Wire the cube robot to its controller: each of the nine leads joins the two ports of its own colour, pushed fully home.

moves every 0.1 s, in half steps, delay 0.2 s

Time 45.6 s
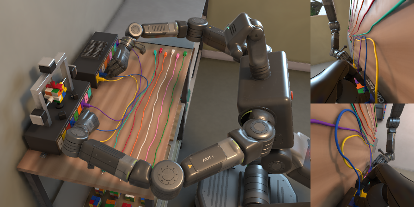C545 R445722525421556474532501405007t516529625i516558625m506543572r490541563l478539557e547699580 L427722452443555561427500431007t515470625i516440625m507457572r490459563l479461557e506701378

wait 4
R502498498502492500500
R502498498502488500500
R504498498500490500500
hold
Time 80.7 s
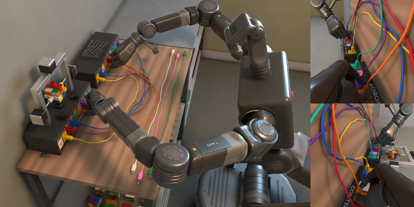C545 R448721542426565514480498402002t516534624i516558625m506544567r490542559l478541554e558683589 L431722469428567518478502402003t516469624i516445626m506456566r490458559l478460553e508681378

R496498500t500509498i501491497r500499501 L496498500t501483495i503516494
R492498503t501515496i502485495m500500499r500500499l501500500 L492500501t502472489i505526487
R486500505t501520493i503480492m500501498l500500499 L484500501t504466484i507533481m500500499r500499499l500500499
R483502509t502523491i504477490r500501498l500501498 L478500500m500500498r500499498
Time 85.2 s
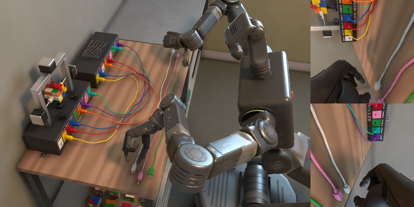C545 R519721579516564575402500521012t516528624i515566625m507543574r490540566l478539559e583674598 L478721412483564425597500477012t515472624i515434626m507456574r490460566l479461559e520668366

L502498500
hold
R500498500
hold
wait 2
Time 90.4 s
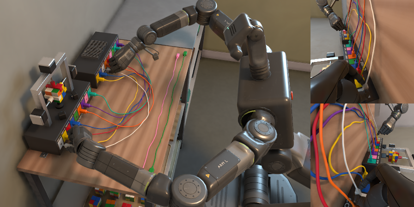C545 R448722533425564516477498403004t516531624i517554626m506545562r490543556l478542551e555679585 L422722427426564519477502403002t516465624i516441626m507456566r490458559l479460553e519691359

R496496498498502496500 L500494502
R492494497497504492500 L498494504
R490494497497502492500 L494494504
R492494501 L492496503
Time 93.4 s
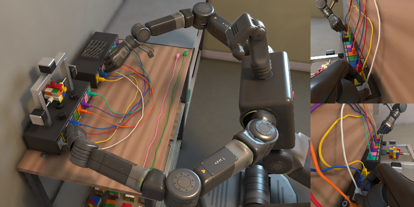C545 R443721533429568515477498403002t518533624i516554625m507545563r490543556l478542551e550683582 L417722428426565520476502403000t517463623i517442625m507455563r490457556l478459551e514692365

R493500513t500510497i502490496 L492500497t500491497i501510497
R504500502500504502500t500499500i500500499 L504498502t500501500i500501500
R508500497t499498500i500500499 L506498502t500502500i501500500e509492489
R506496498i500499500 L506496502500498500500i500501500e506490496
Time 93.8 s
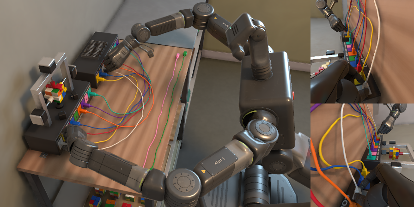C545 R443721534428568516476498403002t518533623i516556626m507545563r490543556l478542551e550683582 L417722427426565520476502403000t517463623i516440626m507455563r490457556l478459551e514693365

R508486497500508500500 L510484501500492500500i500500499
R512474495502518500500t500497500i499503500 L514474501500482500500t500503500i500497499
R519466492502528500500t499493500i499510499m500500502r500500503l500499503 L522464500500472500500t499507500i499494499m500500503r500500503l501501503
R528464494502534500500t498493501i498512499m500499507r500499504e515390461 L528464498500466500500t498508501i499494500m500501506r500502506l500501503
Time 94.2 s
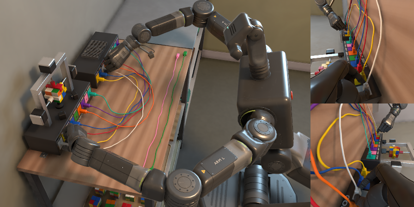C545 R443721533429568519472498404005t517531624i516557626m507545563r490543556l478542551e552680583 L418721428426565517480502402003t517466623i516439626m507455563r490457556l478459551e516691363

R540468497502538500500t498498501i499507500m500499505r500496505l501498506e520408468 L538464495498462500500t499505501i499497500r500501503l501503504
R552468504500540500500t499502500m500497505r500498505e525450492 L547466490498460500500r500502505l501501504
R567472513500542500500t499504500m500498504r500500504l500500503 L561468487500458500500t499499500m499500502r500501504l501501504
R582472524500544502500r500501503l500500502 L575474484500458500500m499500502r500501504
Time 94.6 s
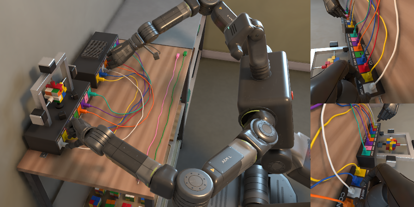C545 R449714533435567535452500412016t516525624i515567625m507544568r490540561l479540556e555662577 L423714426424564499503501400013t516473624i516434625m507456569r490458561l478461555e521683358

R596478529500542502500r500500502l500500502 L585480477500458498500l500500502e541496465
R609488536500544500500i500499500m500501502r500500502e547508537 L590488469500456498500m500500502r500500502
R618496547502546498500r500500502 L596494465500452500500m500500502l500500501
R625500557502548498500r500500501e553518540 L600496464500452502500m500500502
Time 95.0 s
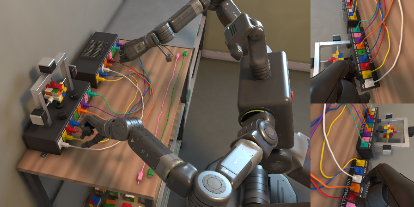C545 R466710538447567552429499429011t515528624i515567625m507542572r490541565l479539559e563658582 L438710422427565478530501405012t515472624i516434625m506456570r490459565l479461559e530676352

R627502562502546500500m499501501e557522538 L602498464500452500500m500500502
R627506564502546498500m499501501e555528536 L597502462500452498500m500500502
R625512565502548498500m500501501e551536536 L595510463498452498500m500500502
R619520563502548498500 L589518463498452498500e496508498
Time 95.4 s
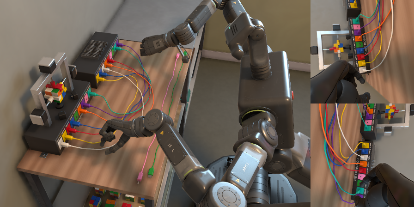C545 R490710550465566566411499454011t515528624i515566625m506543573r490541566l479540559e574662590 L458710414437564456558502419012t515472624i516434625m506456573r490459566l478461559e538679346

R611528562502548498500 L583526464498452498500e485506509
R592532553502548496500 L570532469498450498500e471490520
R571536543502548496500 L554532478498452498500
R551536532502548496500 L537532485498452498500
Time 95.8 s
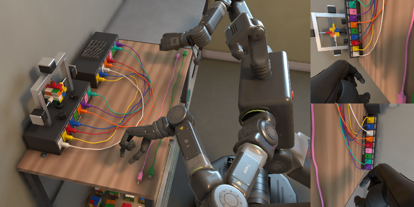C545 R513713563487565575401499484012t515528624i515566625m507543574r490541566l479540559e585668597 L476714407454564439580502441012t515472624i516434625m506456574r490459566l478461559e538681345

R534532523502544498500e459492485 L523530490498454498500e450464550
R521522514502538498500e459486483 L514524493498462498500e456472548
R513514509502528498500 L510514495500472498500
L506506498500484498500
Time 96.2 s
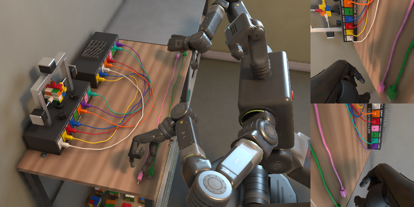C545 R523720570510565575401499514012t515528624i515566625m507543574r490541566l479540559e582669596 L483720403475564427595501468012t515472624i516434625m506456574r490459566l478461559e530677352

hold
L502498500
R502500500500500500500
hold
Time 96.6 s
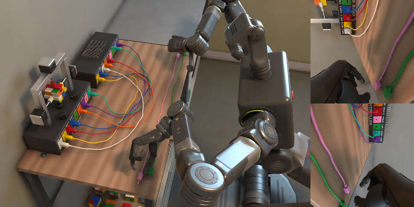C545 R524721570518564575403500523012t515528624i515566625m507543574r490541566l479540559e578667594 L484721403483564425597500478012t515472624i516434625m506456574r490459566l478461559e526674357

hold
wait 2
L500500500
hold
hold
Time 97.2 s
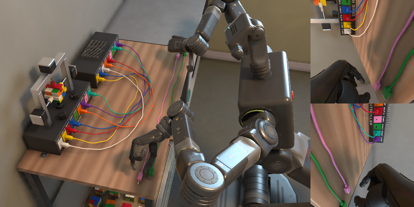C545 R524721570518564575403500523012t515528624i515566625m507543574r490541566l479540559e578667594 L484721403483564425597500477012t515472624i516434625m506456574r490459566l478461559e526674357

hold
R502516500i500499500 L500514500t500499500i499502500
R502532500500502500500t501505499i501494499r500500499l500500499 L498530500t500497500i500502500r500500499
R500540500t500501500i500498500r500499500l500499500 L496540500500498500500t500499500i500501500r500501500
R500536500t500504499i500496499 L498534500t500498500i500502500
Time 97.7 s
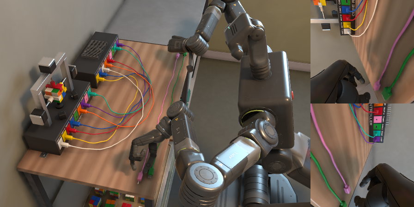C545 R524722570518564575403500523012t515528624i515566625m507543574r490541566l479540559e577668594 L484723403483564425597500477011t515472624i515434625m506456574r490459566l478461559e525675357

R502524500t500500501i500499500r500500501 L498524500t501494499i501506499m500500498r500500498l501499498
R504512500t500503500i501496500 L498510500t500496500i500504500m500500501r500499500l501500500
Rt500503501i500497501 L500502500t500497500i500503500m500500501r500500501
Rt500505500i500497500 Lt500498501i500502501m500500501r500500501
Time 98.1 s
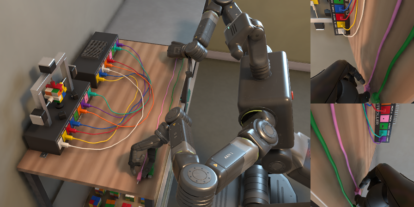C545 R524730570519564574403500524006t515531624i515562625m507543574r490540566l478539559e574671594 L483730403483564425598500478007t515469624i516437625m506456574r490460566l478461559e523678358

Rt500504500i500495500 Lt500497500i500503500
R500496500500498500500t500502499i500497499 L500496500500502500500t500496500i500499500
R498482498500492500500t500506498i501493498m500500499r500500499l501501499 L500482504500510500500t500497499i500503499
R496464496500482500500t501510496i502490496m500500497r500500497l501501497e533484508 L499464510500518500500t500493498i501508498m500500498r500500498l500499499e519486483
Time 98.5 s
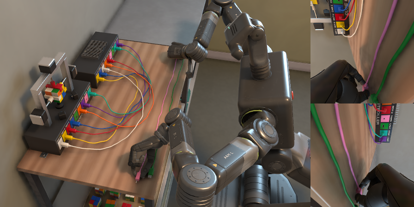C545 R524730570518564574403500524003t515534625i516559626m507543574r490540566l478539559e574672594 L483730403483564425598500478002t515466625i516440626m506456574r490460566l479461559e523678358

R490448495500470502500t501512496i502489496e553484512 L498448522502530502500t501490496i502513496m500500497r500500497l500500497e526482476
R479442494500460502500m500500497r500500497 L491442535502540500500m500500497l501500497e530484478
R463442489498454502500m500500497r500500497l500500498 L482442556500546500500t501489496i502512496m500500497r500500497l501500497e517484489
R445444486498452500500m500500497l500500498e541520517 L470444577500548500500m500500497r500500497e501474510
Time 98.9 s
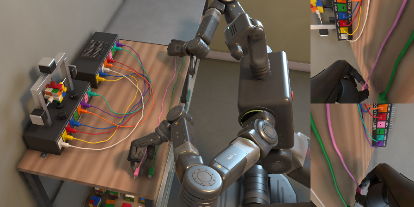C545 R522725570510564576401500513001t515534624i516558625m507544572r490540564l479540557e579669596 L482725405475564427595500467001t515464624i516441625m506456573r490460564l479461558e526676356

R429456483500454500500m500500497r500500497l500500498 L461456599500546500500m500500497l500500498
R414468482500454500500m500500497r500500497l500501498 L453466618502546502500m500500497r500500497l500500498
R406482479500454502500 L448484630502546500500
R400492476498452502500m500500497r499501497l500501498 L444492635502548502500m500500497r500499497l500499498e451484570
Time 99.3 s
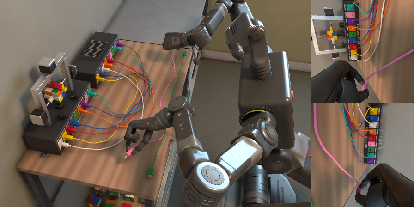C545 R512714567486565575402500482001t515534624i516558625m507544568r491540561l479540555e588671599 L475714420454564439580500440001t515464624i516441625m506456569r490460561l479461555e527671357

R398498476498452502500 L442498639502548502500e452488574
R396500478498452502500e469502492 L440500637502548502500e454496574
R398504480500452502500m500501498r500501499l500501498e463502491 L440504631502548500500m500500497r500499498l500499499e457508571
R400508482500452502500e461500489 L439506621502548500500e463514565
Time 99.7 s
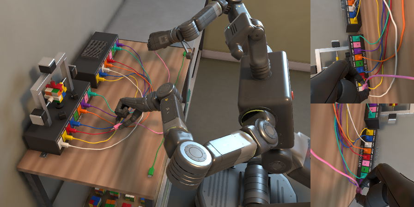C545 R491712562464565567412500453001t515534624i516558625m507544565r490541558l478541552e584672598 L463712446437564456557500418001t515464624i516441625m507456566r490459558l479460553e517667370

R407516485498452500500 L440514607502546500500e466518557
R413520491498452500500r500501499 L441520595502546502500m500499499r500499499l500499499e470522550
R431524495498456500500 L449526568502546502500e478524532
R448526500498458502500 L459528545502544500500e485520519
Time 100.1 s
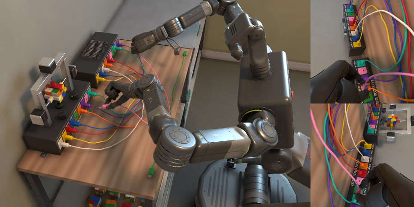C545 R471714558444565552431499427002t515535624i516558625m507545563r490542557l478542551e577672596 L450714471427565478529500404001t515464624i516441625m507456563r490458557l478459552e509668383

R462522503498460502500e478528500 L470524524502542500500e494508506
R474520506500462502500e481560510 L479522512502540500500e498504504
R482516505500464502500e485582513 L482516503502536502500e498500500
R490512505500466502500e489578511 L486512501502530502500
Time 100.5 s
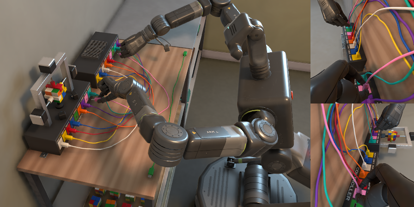C545 R459719557432565533455498411002t515535624i516558625m507545563r490542556l478542551e572674594 L441719483424565501500501400001t515464624i516441625m507455563r490458556l478458551e506671388

R494508502500474502500 L492508499502524502500
R496504500 L496506498
R496500498500494500500 L496500498
hold
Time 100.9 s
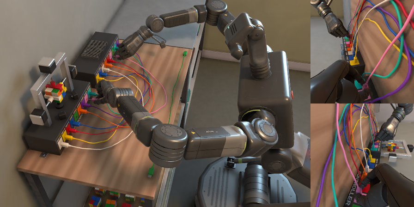C545 R456722557426565518475497403002t515535624i516558625m507545563r490542556l478542551e569687596 L438722484425564517479502402001t515464624i516441625m507455563r490458556l478458551e506673387

hold
Rt502511497
hold
hold
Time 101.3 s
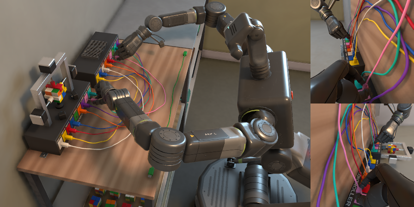C545 R455722557425565516477497403002t515535624i516558625m507545563r490542556l478542551e569688596 L437722484426564519477502403001t515464624i516441625m507455563r490458556l478458551e505675386

hold
R502496498 L504498498
R502496496
hold
hold
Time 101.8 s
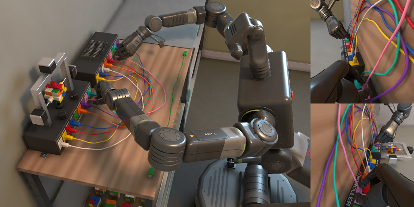C545 R455722557425565516477497403002t516535624i516558625m507545563r490542556l478542551e569688596 L437722484426564519477502403001t515464624i516441625m507455563r490458556l478458551e505675386

hold
R496496502 L498494500500500498500
R492494503502500500500 L494494500500500496500
R490496503 L492496501
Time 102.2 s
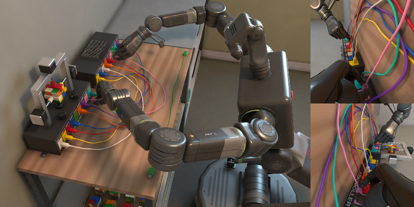C545 R455722557425565516477497403002t516535624i516558625m507545563r490542556l478542551e569688596 L437722484426564519477502403001t515464624i516441625m507455563r490458556l478458551e506675386

R490496501 L492498501
R492498501 L492496501
R492496503 L494496502
L496496500
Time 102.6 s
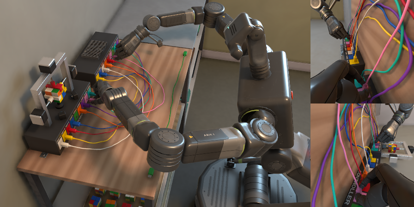C545 R452722558425565516477498403002t516535624i516558625m507545563r490542556l478542551e567688595 L435722485427566519477502403001t515464624i516441625m507455563r490458556l478458551e505677387

hold
hold
hold
R492500503t502520493i503481493m500500501r500500501l500500501 L494500500t502480493i503520492m500500501r499500501l501500501
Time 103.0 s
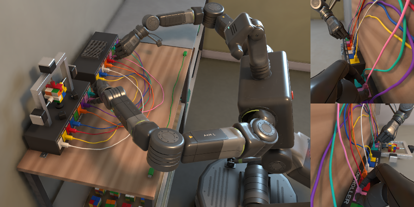C545 R452721558425565516477498403002t516535624i516558625m507545563r490542556l478542551e566689594 L435721485427565519477502403001t516464624i516441625m507455563r490458556l478458551e504677388

R486500505t504531486i506471485 L486502501t504469486i506530485
R483500507t504534483i507467482 L480502500t504466483i507533482
R483502509t504534483i507467481m500500499r500501499 L476502498r500499499
R481500513 L476500496i507534481m500500499l500500499
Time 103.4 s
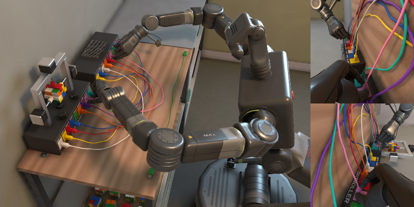C545 R451722558426565516478498403000t517536624i516557625m507545564r490542557l478542551e565689594 L433722485427566519477502403000t516463624i516442625m507455563r490458557l478458552e504678388

R479502514 L474504496t503468484
R481504513t502533483l501500499
hold
R489502511 L484502495
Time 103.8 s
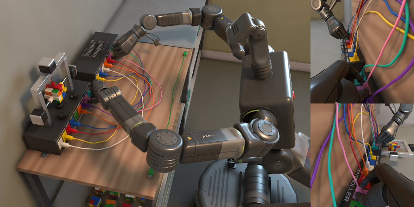C545 R449722559426565515478498402000t518536624i516557625m507545563r490543556l478542551e563690593 L432722485427566520476503403000t517463624i516442625m507455563r490457556l478458551e503681390

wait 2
R485502515 L477502492
R483504517t501525489i505473487 L475502490t502475489i505526488
R493500509t500509497i501490497 L490500495t500491497i501510497e502486502
R504498498t499499500i500499500 L504498498t499501500i501500500e506472500
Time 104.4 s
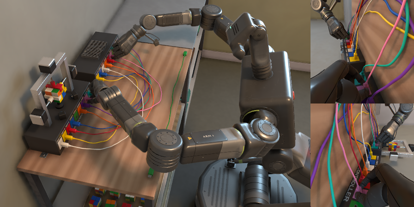C545 R449722559426565515478498402000t518537623i516558625m507545563r490543556l478542551e562691592 L432722485428566520476503403000t517462623i516441625m507455563r490457556l478458551e503682390

R506498496t499498500i500500499 L508498499t500502500i501500500e506478498
R504496496i501499499 L506496500500496500500i501501500e504486500
R506486496500508500500i500499500 L508486499500490500500i500501500e506474504
R512474493500516500500t500497500i500503500 L514474499498484500500t500503500i499497499e513444513
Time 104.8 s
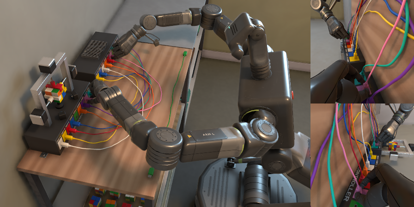C545 R449722559425565516477498403002t518535624i516560626m507545563r490543556l478542551e563690593 L432722485427566519477502403002t517464624i516439626m507455563r490457556l478458551e503678390

R517462491500526500500t499493500i499507500m500500502r500500503l500499501e506476502 L520464496498476502500t499508500i499494499m500500502r500501502l500501501e522420522
R525460490502532500500t498492501m500499507r500500504l500498505e518428495 L527462492498470500500t498509501i498493499m500501507r500502506l501502505e521430518
R535466491502536500500t498495501i499504500m500499505r500498504l500498504e523410490 L535466485500464500500t498505501i499497500m500501505r500501504l500502504e518456503
R548462492500538500500t499499500m500497505r500497506l501499506 L542466473500460500500m499500505r500503504l501502506
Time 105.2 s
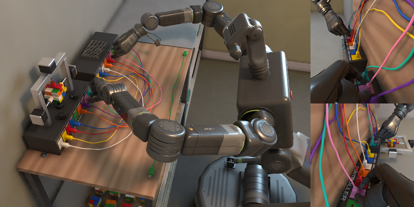C545 R450718559427565523468498405007t517532624i516562625m507545563r490543556l478542551e565686594 L433718485425565511486501401006t517467624i516437625m507455563r490457556l478458551e506668391

R546472492498532500500t499501500i500499500m499500505r500498505 L538470473502466500500i500502500m499499504r500502504
R528482498498520500500m499500505r500499505l500500504 L523482484l501500504
Rr500500502 L508492495500494500500m500500502l500500502
Rm500500502r500500502 Lm500500502r500499502
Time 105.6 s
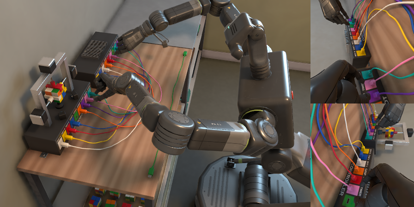C545 R458712558435564540447499415012t516527624i515567625m507542570r490540563l479540557e572671593 L441712480425565493510501401013t515473625i515433625m506456570r490461562l479461557e510661390

hold
L502498498m500500502
R498496498m500501501 L498498498 B498500500
R492498501 L490498501 B495500500
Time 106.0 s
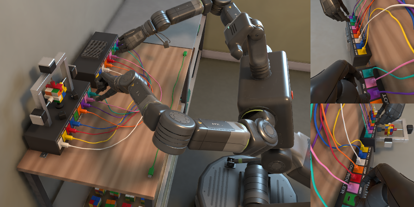C545 R459711559436565541444498417012t515528624i515566625m506543574r490540566l478540559e572671593 L441711480425565491513501401012t515472625i515434625m506456572r490460565l478461559e510661390

R484498501 L484498503m500501501 B492500500
R480496504 L480498506 B489500500
R476496504 L476498504m500500501 B487500500
R476498506 L476498506 B486500500
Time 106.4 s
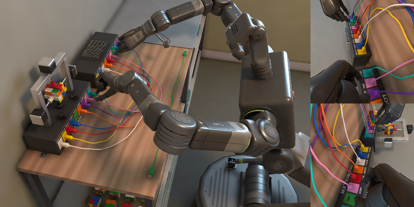C545 R459711559436565541444498417012t515528624i515566625m506544574r490540566l478540559e573671592 L441711480425565491513501401012t515472625i515434625m506456573r490460566l478461559e511661390

R474498506 L476496506 B486500500
R478498506e479498488 L478498504 B488500500
R482500503 L482500503 B491500500
R490498501 L488500503 B495500500
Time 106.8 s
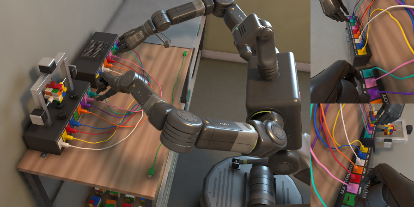C545 R460711558436565541445498417012t515528624i515566625m506544574r490540566l478540559e574671589 L442711480425565491513501401012t515472625i515434625m506456574r490460566l478461559e515662392

R494500500
hold
L502496498
hold
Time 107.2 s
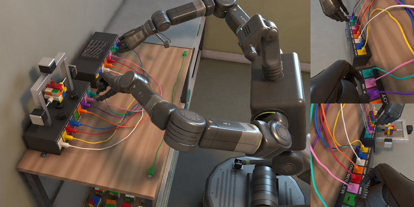C545 R459711558436565541445498417012t515528624i515566625m506544574r490540566l478540559e575671587 L441712480425565491513501401012t515472625i515434625m506456574r490460566l478461559e517663393

hold
hold
hold
hold
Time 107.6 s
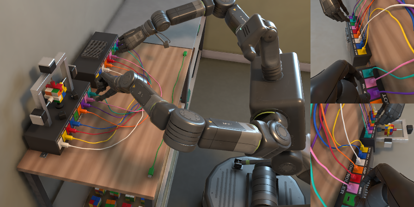C545 R459711558436565541445498417012t515528624i515566625m506544574r490540566l478540559e575671587 L441711480425565491513501401012t515472625i515434625m506456574r490460566l478461559e517663393

R502496498500506500500 L502496500500494500500
R502494496500514500500 L504496500500486500500
R506492494502524500500 L506494500500476500500
R510494495502532500500 L510494493500468500500
R522492498500536500500 L517492481500464500500
